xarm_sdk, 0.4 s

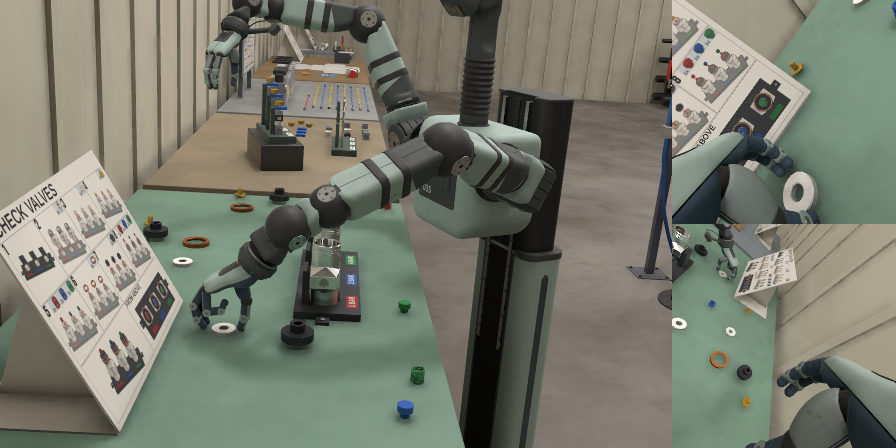R 503 -350 319, 0 -1 -100, 83 56 0, 60, tips 13 3 105, 20 76 106, 5 75 106, -8 34 55. L 686 272 16, 2 -2 -100, -86 51 -3, 46, tips 13 -10 104, 20 -69 106, 5 -69 105, -8 -34 55. Base. Camera 1030 1402 547, -41 -86 -29, -91 41 5
right.set_servo_cartesian([503.5, -350.1, 318.5, -179.8, 0.4, 124.0])
right.set_gripper_position(636)
right.move_thumb(12.8, 2.7, 104.7)
right.move_index(20.5, 75.7, 105.6)
right.move_middle(5.4, 75.4, 105.9)
right.move_ring(-8.4, 33.5, 54.9)
left.set_servo_cartesian([686.0, 272.1, 15.7, -178.4, -0.2, -120.5])
left.set_gripper_position(486)
left.move_thumb(12.6, -10.1, 104.2)
left.move_index(20.0, -68.6, 105.5)
left.move_middle(5.3, -68.9, 105.2)
left.move_ring(-8.3, -33.9, 55.3)
base.move(0.0, 0.0, 0.0)

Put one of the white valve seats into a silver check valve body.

right.set_servo_cartesian([503.0, -350.3, 318.7, -179.8, 0.4, 124.0])
right.move_thumb(12.7, 2.5, 104.7)
right.move_index(20.4, 75.4, 105.6)
right.move_middle(5.3, 75.5, 105.9)
right.move_ring(-8.4, 33.5, 54.4)
left.set_servo_cartesian([685.9, 271.9, 8.7, -178.3, -0.2, -120.5])
left.set_gripper_position(428)
left.move_thumb(12.5, -14.3, 104.1)
left.move_index(20.0, -65.1, 105.5)
left.move_middle(5.3, -65.4, 105.1)
left.move_ring(-8.3, -33.9, 55.4)
